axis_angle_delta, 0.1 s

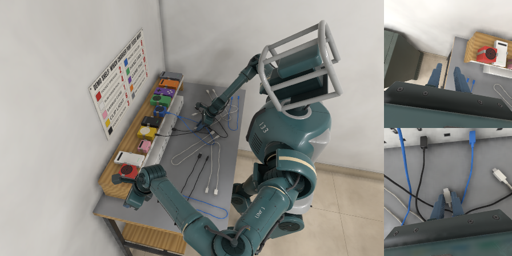R 427 -336 15, 50 10 -86, 19 -98 0, 17. L 534 323 279, 52 0 -86, 0 -100 0, 30. Base. Camera 218 692 1060, 17 -69 -71, -97 -23 -1

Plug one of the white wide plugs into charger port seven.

right position: 0.0 -0.4 -0.3; rotation: -0.82 0.55 -0.14 0.8; gripper: 0.0
left position: 0.0 -0.1 0.0
base: 0.0 0.0 0.0
